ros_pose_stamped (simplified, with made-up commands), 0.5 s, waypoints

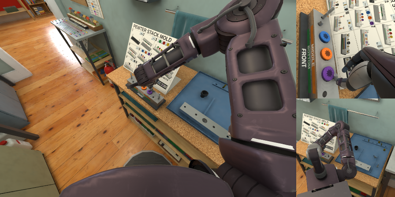R 486 -37 93, -1 -26 -97, 100 -4 0, 8, tips 13 25 105, 13 53 105, 5 37 62, -8 34 55, -18 33 50. Base. Camera 123 -3 508, 57 -2 -82, -3 -100 0
pose: {position: {x: 0.4860, y: -0.0370, z: 0.0928}, orientation: {x: 0.716, y: 0.686, z: -0.094, w: 0.092}}
gripper: {position: 0.0076}
thumb: {thumb_x: 0.0128, thumb_y: 0.0249, thumb_z: 0.1049}
index: {index_x: 0.0131, index_y: 0.0533, index_z: 0.1051}
middle: {middle_x: 0.0052, middle_y: 0.0368, middle_z: 0.0623}
ring: {ring_x: -0.0081, ring_y: 0.0338, ring_z: 0.0554}
little: {little_x: -0.0181, little_y: 0.0326, little_z: 0.0502}
base: {forward: 0.0000, left: 0.0000, turn_left: 0.000}

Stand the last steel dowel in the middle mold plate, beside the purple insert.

pose: {position: {x: 0.4879, y: -0.0387, z: 0.0720}, orientation: {x: 0.707, y: 0.695, z: -0.092, w: 0.091}}
gripper: {position: 0.0077}
thumb: {thumb_x: 0.0129, thumb_y: 0.0249, thumb_z: 0.1049}
index: {index_x: 0.0130, index_y: 0.0537, index_z: 0.1051}
middle: {middle_x: 0.0051, middle_y: 0.0367, middle_z: 0.0617}
ring: {ring_x: -0.0082, ring_y: 0.0338, ring_z: 0.0548}
little: {little_x: -0.0179, little_y: 0.0326, little_z: 0.0503}
base: {forward: 0.0000, left: -0.0003, turn_left: 0.000}
